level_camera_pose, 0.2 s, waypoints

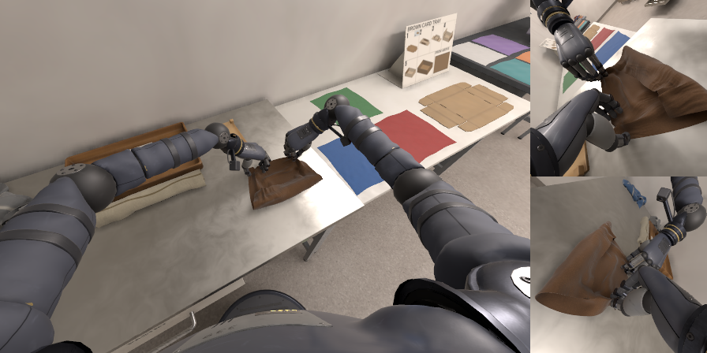R 107 569 495, -8 99 15, -92 -1 -40, 0, tips 15 39 125, 22 51 126, 4 50 126, -13 47 122, -28 49 110. L -32 595 451, 0 100 0, -93 0 -36, 38, tips 15 -20 124, 21 -74 125, 4 -72 125, -13 -72 122, -28 -74 109. Base. Head -9 54. Camera 1470, 0 81 58, 100 0 0
R527642374492599515408499460000t500500500i500500500m500500500r500500500l500500500 L492649363500600500407500464038t500500500i500500500m500500500r500500500l500500500 B500500500 E500500

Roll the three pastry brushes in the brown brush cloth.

R527642374492599514408499460000t504533484i497481492m501491496l501500500 L493650363501600501407501464031t500495500i500504500m500504500r500506500l500505500 E501499
